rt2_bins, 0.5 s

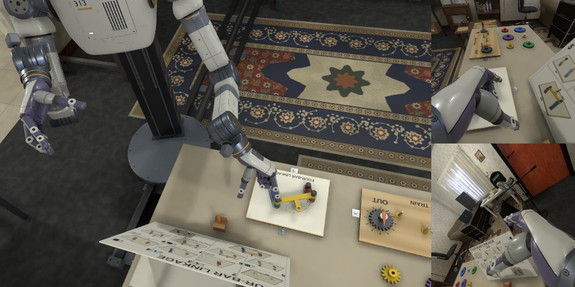R 553 -35 431, 55 81 -21, 82 -57 -7, 96, tips 15 -12 123, 21 106 124, 4 106 125, -13 107 122, -28 104 102. L 630 391 110, 55 -12 -83, -22 -98 0, 66, tips 15 10 123, 15 -99 126, 6 -44 74, -10 -40 66, -21 -39 60. Base. Camera 1022 315 949, -58 -3 -82, 9 99 -10

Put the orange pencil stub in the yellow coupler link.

0 128 128 128 128 128 128 0 128 128 128 128 128 128 128 128 128 128 128 128 128 128 128 136 87 132 128 128 128 176 129 112 115 129 142 114 128 128 128 128 128 128 128 128 128 128 128 128
